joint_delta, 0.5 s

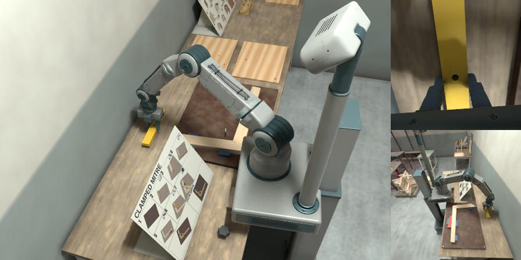R joints 30 60 9 82 -13 40 -102, 602 -248 36, 0 0 -100, -100 8 0, 35. Torso joints 614. Base. Camera 95 906 1346, 17 -65 -74, -98 -20 -5

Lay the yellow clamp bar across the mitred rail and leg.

R507441511514506547497465 B500500500
